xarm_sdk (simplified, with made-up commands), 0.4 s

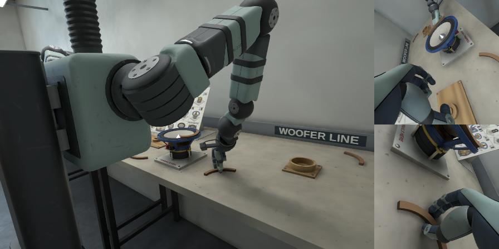R 410 -93 13, 1 0 -100, 63 77 0, 22, tips 13 22 104, 20 57 106, 5 57 106, -8 34 55. L 413 379 170, 1 0 -100, -34 94 0, 27, tips 13 -12 91, 13 -66 92, 5 -37 62, -9 -34 55. Base. Camera -172 -507 351, 70 67 -23, 68 -73 -7
right.set_servo_cartesian([409.9, -93.0, 13.0, 179.8, 0.5, 140.6])
right.set_gripper_position(229)
right.move_thumb(12.5, 22.5, 104.1)
right.move_index(20.3, 56.5, 105.6)
right.move_middle(5.1, 57.0, 105.5)
right.move_ring(-8.2, 33.8, 55.1)
left.set_servo_cartesian([412.6, 379.1, 170.4, -179.9, 0.6, -160.1])
left.set_gripper_position(284)
left.move_thumb(12.7, -12.0, 90.8)
left.move_index(13.1, -66.3, 91.5)
left.move_middle(5.1, -36.9, 61.9)
left.move_ring(-8.6, -33.8, 55.2)
base.move(0.0, 0.0, 0.0)

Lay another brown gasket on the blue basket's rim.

right.set_servo_cartesian([409.4, -93.3, 13.2, 179.7, 0.9, 141.1])
right.set_gripper_position(65)
right.move_thumb(12.6, 29.1, 104.3)
right.move_index(20.4, 45.7, 104.8)
right.move_middle(5.1, 47.1, 104.6)
right.move_ring(-8.2, 33.6, 54.3)
left.set_servo_cartesian([412.3, 379.0, 170.6, -179.9, 0.6, -160.1])
left.set_gripper_position(288)
left.move_thumb(12.6, -12.0, 90.9)
left.move_index(13.2, -66.1, 91.5)
left.move_middle(5.1, -36.9, 61.7)
left.move_ring(-8.6, -33.4, 55.0)
